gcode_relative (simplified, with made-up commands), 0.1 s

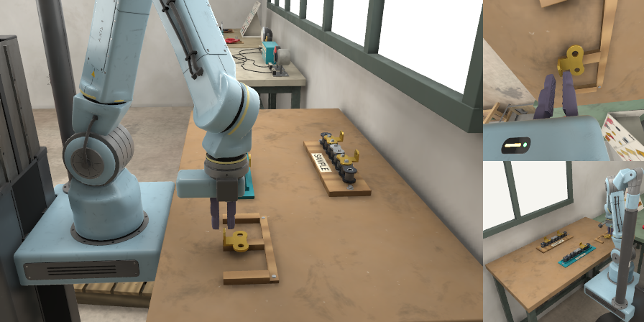R 319 -220 55, -1 0 -100, 100 0 -1, 13. Camera 316 -816 422, 4 92 -40, 100 -5 0

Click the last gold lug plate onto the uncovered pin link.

G91 G1 X-0.1 Y0.1 Z-6.6
